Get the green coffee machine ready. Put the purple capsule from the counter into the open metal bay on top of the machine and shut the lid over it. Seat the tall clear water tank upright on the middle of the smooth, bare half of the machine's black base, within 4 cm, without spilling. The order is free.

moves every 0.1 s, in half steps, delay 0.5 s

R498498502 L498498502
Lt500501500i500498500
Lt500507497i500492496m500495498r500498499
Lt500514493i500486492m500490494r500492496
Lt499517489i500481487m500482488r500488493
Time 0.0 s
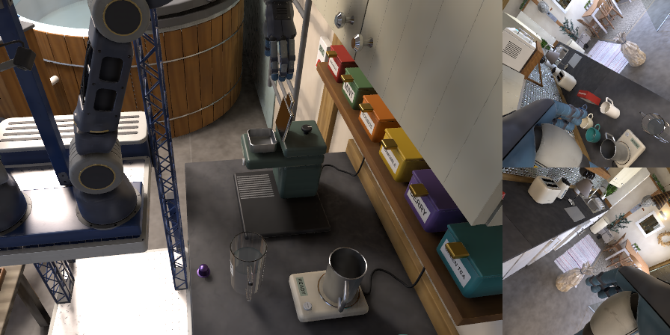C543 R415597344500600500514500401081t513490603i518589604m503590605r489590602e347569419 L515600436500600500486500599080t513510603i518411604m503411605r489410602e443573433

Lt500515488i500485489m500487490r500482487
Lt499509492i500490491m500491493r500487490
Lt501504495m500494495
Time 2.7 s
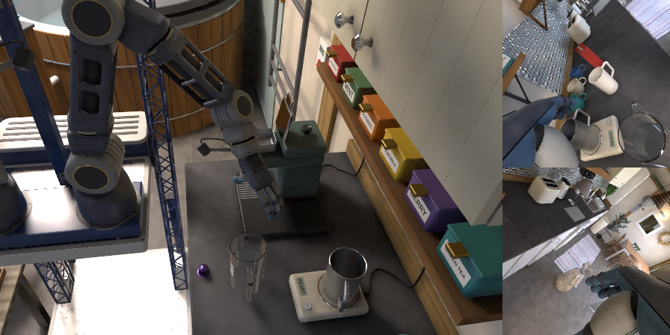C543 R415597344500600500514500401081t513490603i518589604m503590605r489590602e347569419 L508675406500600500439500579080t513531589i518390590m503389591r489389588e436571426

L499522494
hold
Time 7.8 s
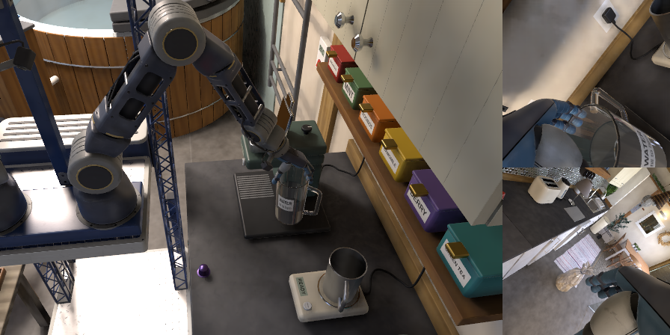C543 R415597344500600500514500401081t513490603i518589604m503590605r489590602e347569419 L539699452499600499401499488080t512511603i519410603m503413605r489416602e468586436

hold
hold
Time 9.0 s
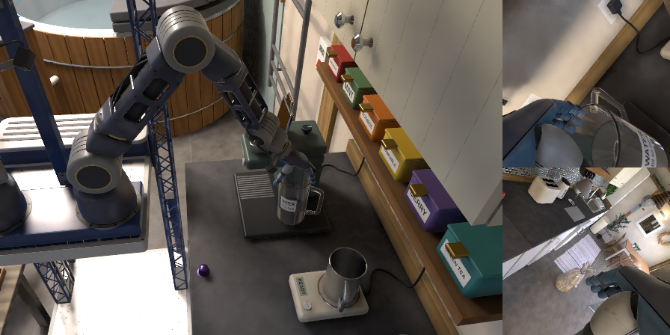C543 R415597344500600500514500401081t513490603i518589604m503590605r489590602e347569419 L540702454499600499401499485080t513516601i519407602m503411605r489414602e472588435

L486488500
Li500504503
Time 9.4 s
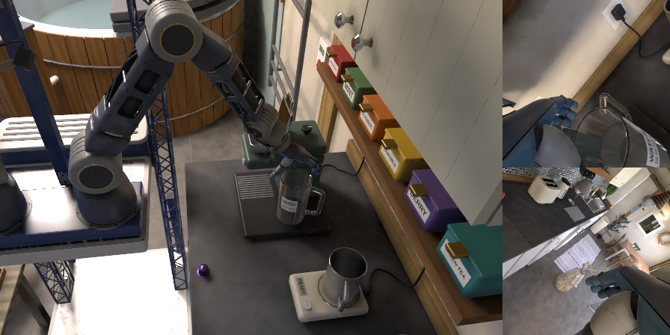C543 R415597344500600500514500401081t513490603i518589604m503590605r489590602e347569419 L539694454500600499401500485080t514525596i518392591m503398598r489401597e464584438

hold
Lt500499501i501502502m500501501r500501501
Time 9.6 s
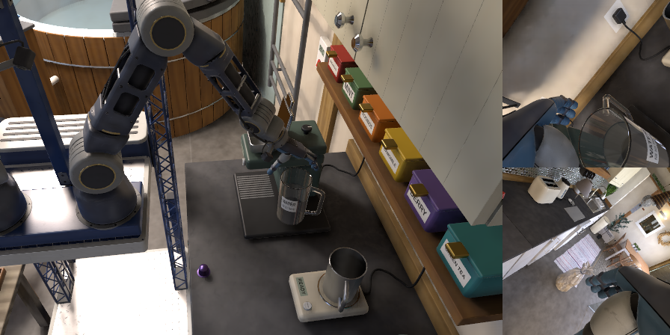C543 R415597344500600500514500401081t513490603i518589604m503590605r489590602e347569419 L536691453500600499401500485080t513523596i518396595m503397598r489399595e461582439

Lt501496503i501505504m501503502r500515503
Lt501492505i502509506m501508505r501553495
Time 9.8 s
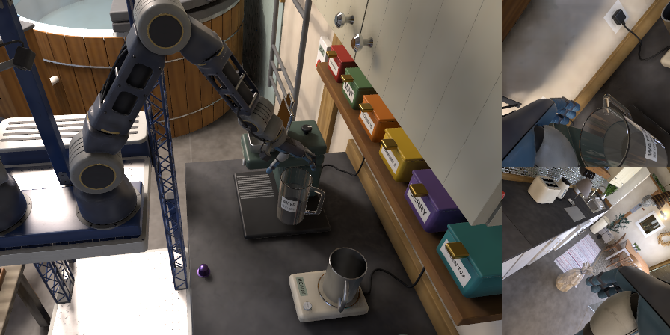C543 R415597344500600500514500401081t513490603i518589604m503590605r489590602e347569419 L536691453500600499401500485080t513523596i518398596m503398598r489398595e460582439

Lt498489506i502510506m502510506r502564472
Lt500492504i501508504m501509505r502549458
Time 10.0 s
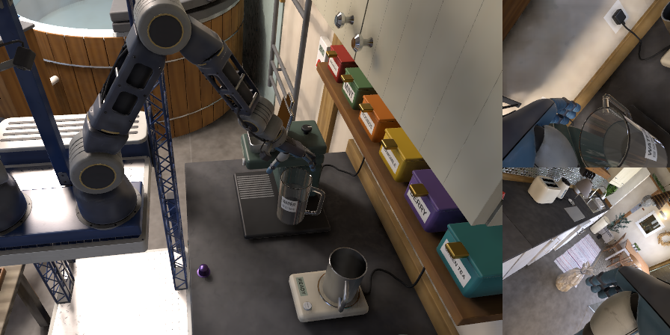C543 R415597344500600500514500401081t513490603i518589604m503590605r489590602e347569419 L536691453500600499401500485080t513522596i518399597m503398598r489398595e460582439

Lt500495503
hold
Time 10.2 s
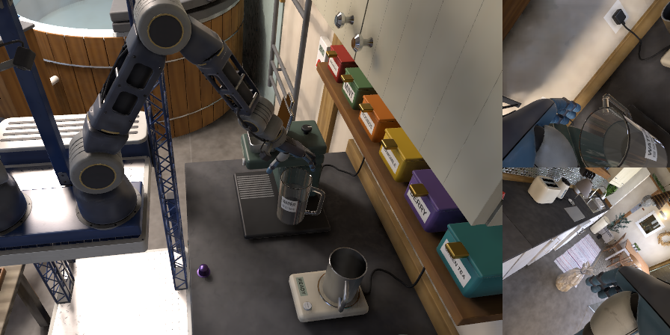C543 R415597344500600500514500401081t513490603i518589604m503590605r489590602e347569419 L536691453500600499401500485080t513522596i518399597m503399598r489398595e461582439

Lr500500495
hold
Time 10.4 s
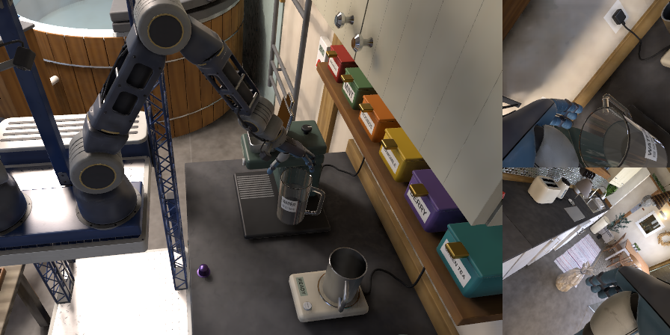C543 R415597344500600500514500401081t513490603i518589604m503590605r489590602e347569419 L536691453500600499401500485080t513517600i519405601m504403601r490432597e461582439

hold
L487500486500490502500t500484501i500515501m500513500
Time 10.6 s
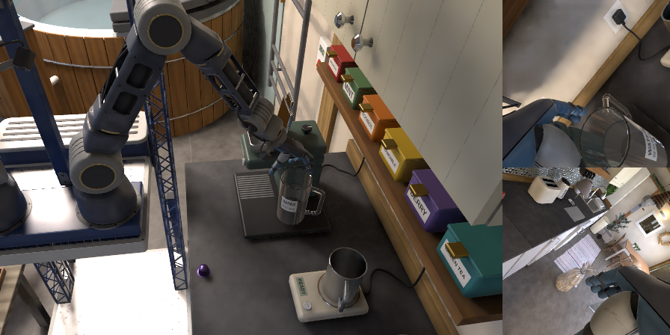C543 R415597344500600500514500401081t513490603i518589604m503590605r489590602e347569419 L536691453500600499401500485080t512513602i520409603m505408604r491463573e461582439

L475502473500480502500t499488501
L470500466502476500500t500486500i500513500m500512500
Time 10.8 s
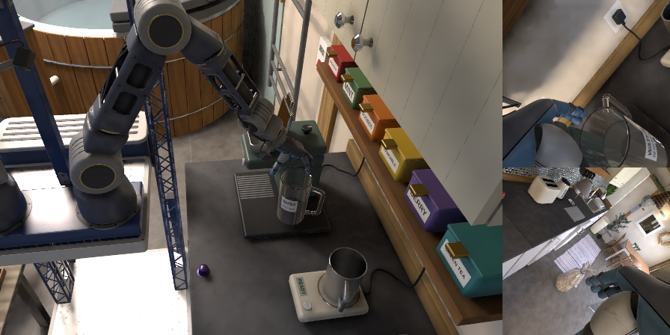C543 R415597344500600500514500401081t513490603i518589604m503590605r489590602e347569419 L536691453500600499401500485080t513511603i520411604m505410605r491466558e461582439

L469500468502474498500t500496500i500501500m500502500r500500499
L470500466500474500500t500497500i500502500m500501500
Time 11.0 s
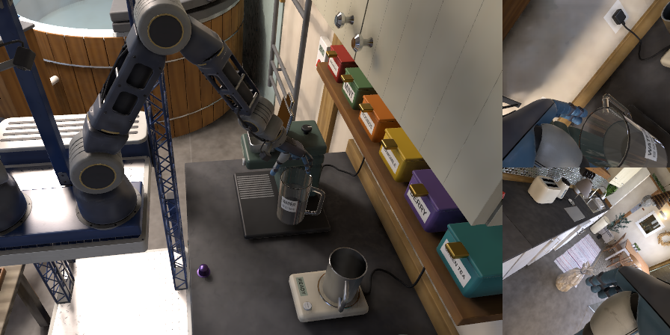C543 R415597344500600500514500401081t513490603i518589604m503590605r489590602e347569419 L536691453500600499401500485080t513511603i520411604m505410605r491466556e461582439

L466500462500470500500t500498500m500504500
L461500457500468500500
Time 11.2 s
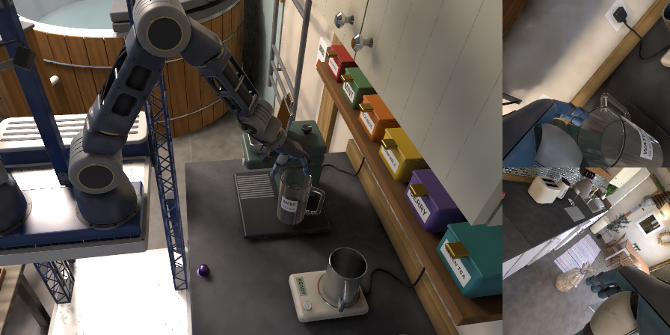C543 R415597344500600500514500401081t513490603i518589604m503590605r489590602e347569419 L534691451499600499402499480073t513503605i520419605m505417605r491466556e461581436

L459502453502466500500
L459502455502464500500
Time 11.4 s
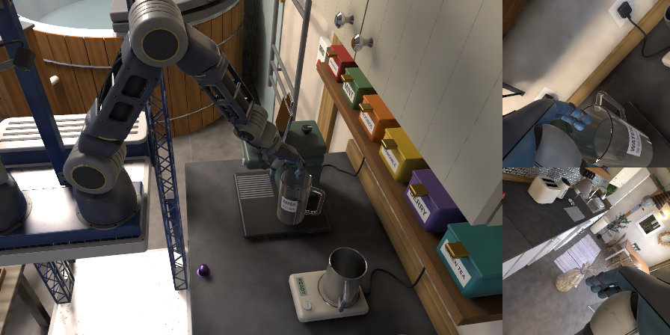C543 R415597344500600500514500401081t513490603i518589604m503590605r489590602e347569419 L531692448499600500404499471059t513497604i520426605m505423605r491466556e461580426

L459504455500464500500
L457508457500466500500
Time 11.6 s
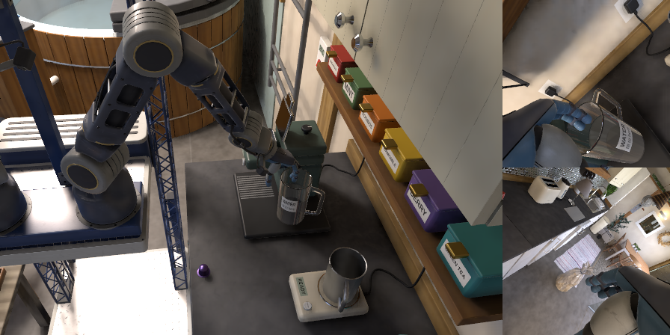C543 R415597344500600500514500401081t513490603i518589604m503590605r489590602e347569419 L528692444500600499408499461058t513496604i520426605m505423605r491466555e460580416

L456512461502466500500
L456516463502464500500
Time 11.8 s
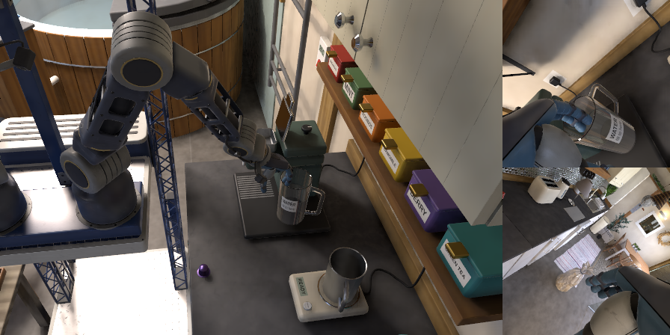C543 R415597344500600500514500401081t513490603i518589604m503590605r489590602e347569419 L523692439500600499414499450055t513494604i520427605m505427605r491466555e458581406

L458518465500464500500
L455522467500464500500
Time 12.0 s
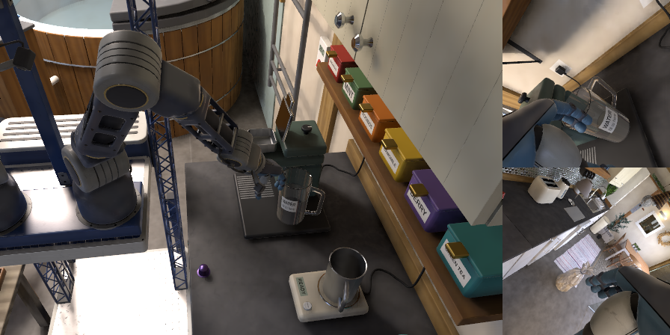C543 R415597344500600500514500401081t513490603i518589604m503590605r489590602e347569419 L519692434500600500422500438054t513494604i520427605m505427605r491466555e454583393

L455526471500464502500
L457530473500464502500
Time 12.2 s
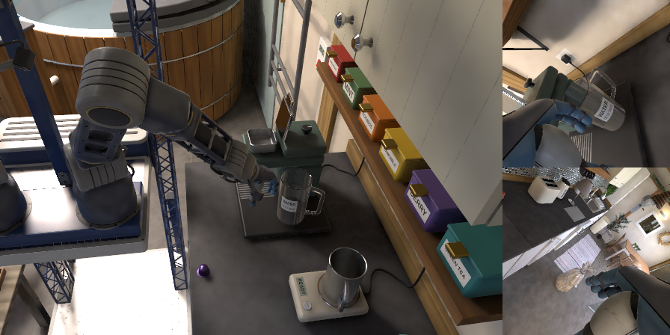C543 R415597344500600500514500401081t513490603i518589604m503590605r489590602e347569419 L514694429500600500430500428054t513494604i520427605m505427605r491466555e450586384

L457532475500464500500
L456536477500464500500
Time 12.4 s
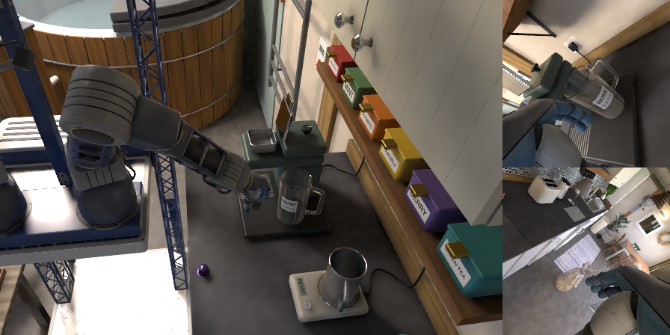C543 R415597344500600500514500401081t513490603i518589604m503590605r489590602e347569419 L510695425500600500441501419054t513494604i520427605m505427605r491466555e447589376

L454538479500464500500
L456538481498464500500
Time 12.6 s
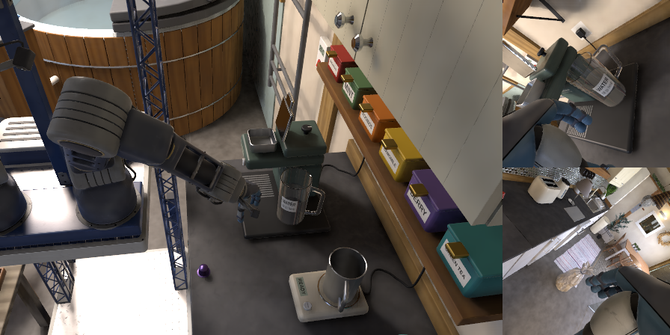C543 R415597344500600500514500401081t513490603i518589604m503590605r489590602e347569419 L505698421500600500452501412054t513494604i520427605m505427605r491466555e444591372

L456540481498464500500
L458540481500464502500
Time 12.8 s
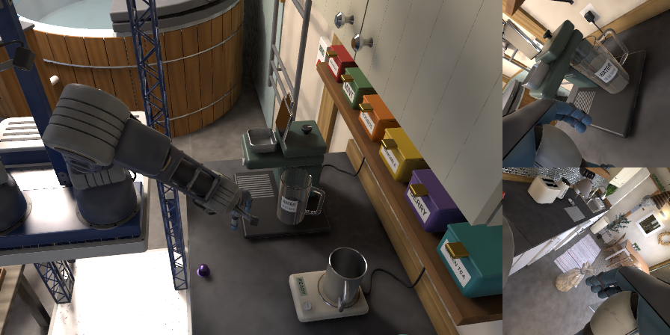C543 R415597344500600500514500401081t513490603i518589604m503590605r489590602e347569419 L500702418500600500465500406054t513494604i520427605m505427605r491466555e443592369

L460542481500466502500
L462546482500470500500
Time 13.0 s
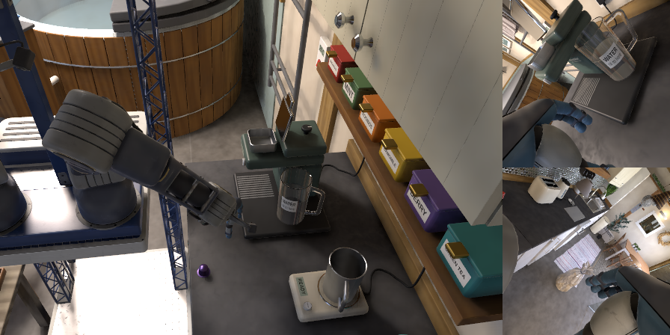C543 R415597344500600500514500401081t513490603i518589604m503590605r489590602e347569419 L495706415500600501478501402054t513494604i520427605m505427605r491466555e444594368

L460552483500482500500e540526501
L461556486e535532492
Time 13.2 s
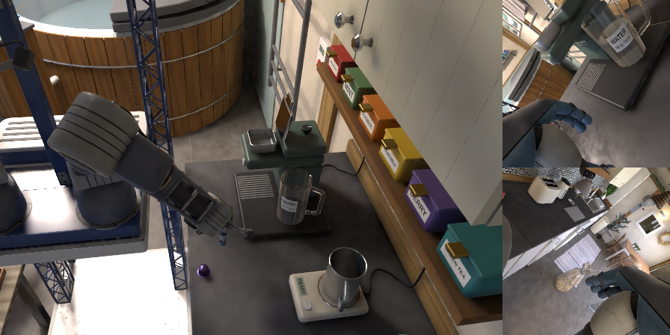C543 R415597344500600500514500401081t513490603i518589604m503590605r489590602e347569419 L490710413500600500492500400054t513494604i520427605m505427605r491466555e446595367

L471544489e527530489
L483530492498500500500e519520492
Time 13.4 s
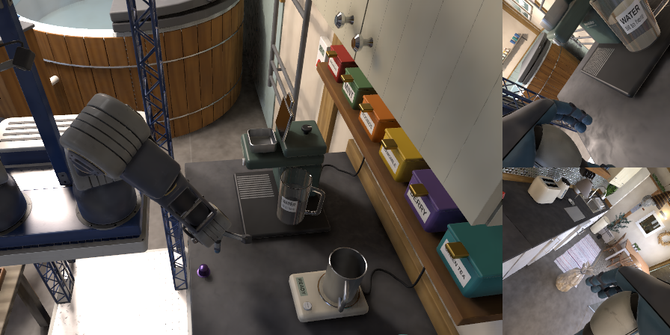C543 R415597344500600500514500401081t513490603i518589604m503590605r489590602e347569419 L486715410500600501505501400054t513494604i520427605m505427605r491466555e449596368

L490516497
L496504502
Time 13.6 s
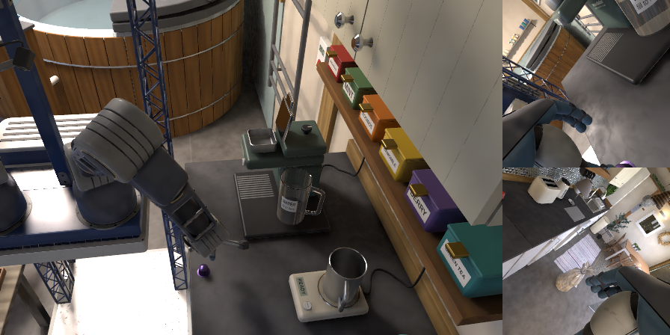C543 R415597344500600500514500401081t513490603i518589604m503590605r489590602e347569419 L482721408500600501515501401054t513494604i520427605m505427605r491466555e454598368

hold
hold
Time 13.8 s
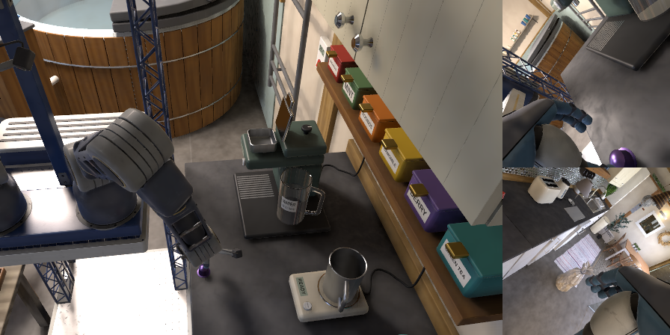C543 R415597344500600500514500401081t513490603i518589604m503590605r489590602e347569419 L478727407500600501516501401054t513494604i520427605m505427605r491466555e458602368

L502510498t500494500i500506500m500505500e512508503
L505522494e524518503
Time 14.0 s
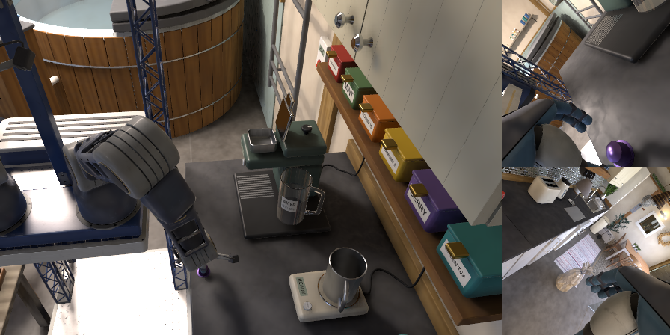C543 R415597344500600500514500401081t513490603i518589604m503590605r489590602e347569419 L476730406500600501516501401054t513494604i520427605m505427605r491466555e460605366

L503530494m500505500e528526499
R500498504 L502534496498500500500t500496500i500505500m500505500e527530495
L500530500t500496500i500505500m500505500e521528494
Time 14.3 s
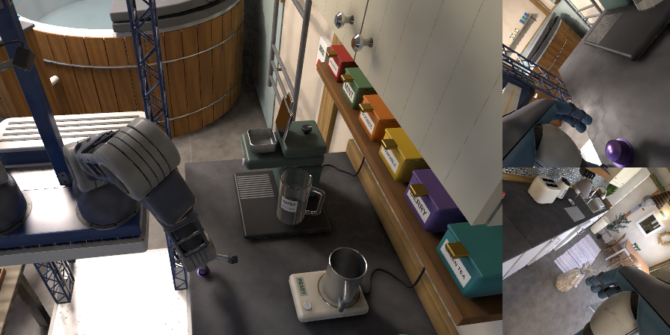C543 R415597344500600500514500401081t513490603i518589604m503590605r489590602e347569419 L476730406500600500516500401054t513494604i520427605m505427605r491466555e460605366

L500520502t500496500i500505500m500505500e514520498
L500510502t500496500i500505500m501505500e508510499
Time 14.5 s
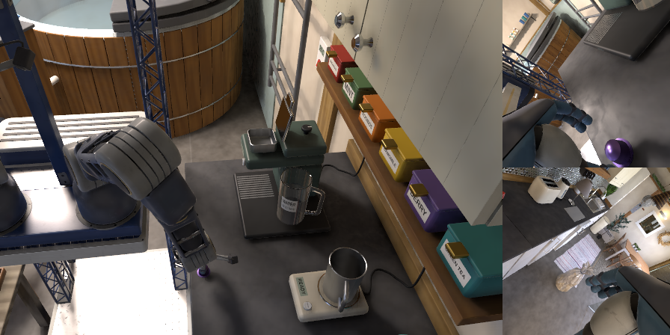C543 R415597344500600500514500401081t513490603i518589604m503590605r489590602e347569419 L476731405500600500516500401052t513493604i520428605m505428605r491466555e461606367

Lt500496500i500505500m501505500
Lt500496500i500505500m500505500
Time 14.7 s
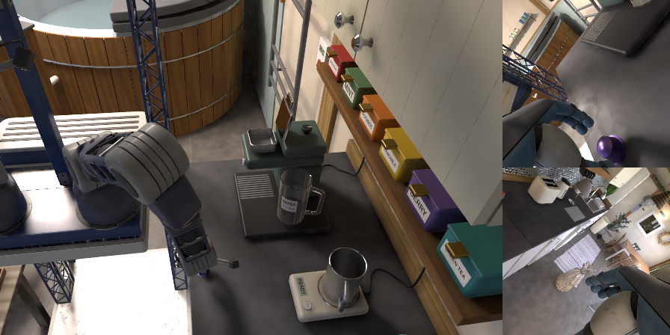C543 R415597344500600500514500401081t513490603i518589604m503590605r489590602e347569419 L477734404500600501516501401044t513489604i520432605m505432605r491466555e464609366

Lt500496500i500505500m500505500
Lt500496500i500505500m500505500
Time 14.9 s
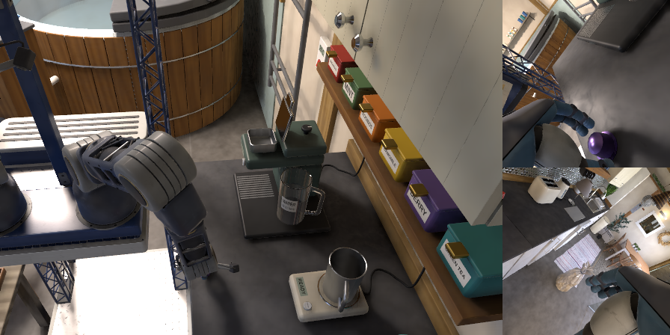C543 R415597344500600500514500401081t513490603i518589604m503590605r489590602e347569419 L477738404500600500516500401039t513487604i520435605m505435605r491466555e467612366

Lt500496500i500505500m500505500
Lt500499500i500501500m500501500
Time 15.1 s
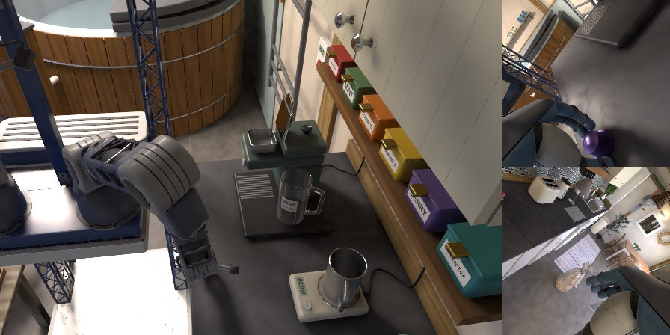C543 R415597344500600500514500401081t513490603i518589604m503590605r489590602e347569419 L477739404500600500516500401034t513485604i520438605m505438605r491466555e468613366

Lt500495499i500501499m500501499
L498496500t501490498i500503499m500503498r500500498
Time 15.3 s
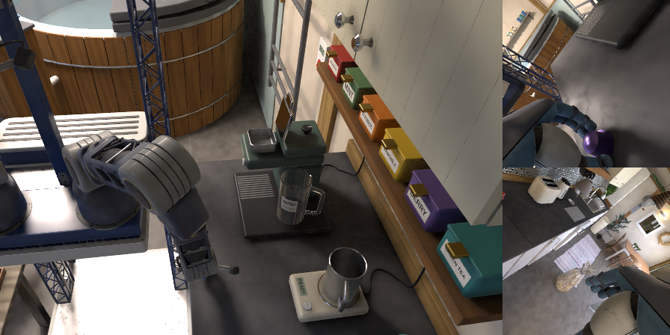C543 R415597344500600500514500401081t513490603i518589604m503590605r489590602e347569419 L477739404500600500516500401029t513483604i520441605m506441605r491466555e468613366

L498480502500502500500t501488497i499505499m500505498e498480516
L500460504500504500500i499505499r500500498e496458534
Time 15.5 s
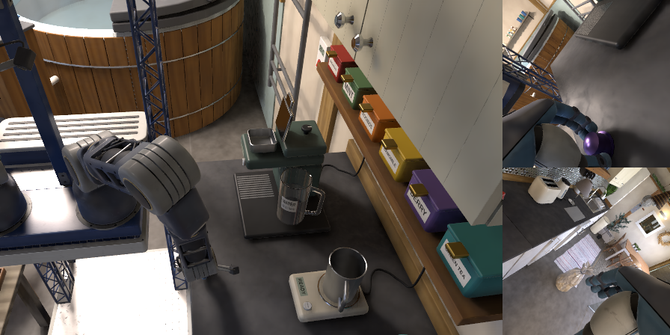C543 R415597344500600500514500401081t513490603i518589604m503590605r489590602e347569419 L477739404500600500516500401025t513481604i520444605m505443605r491466555e468613366

L505438511500506500500t501489497i499506498m499507498r500500498e492434555
L510420521500510500500i499507498r500500498e480422566
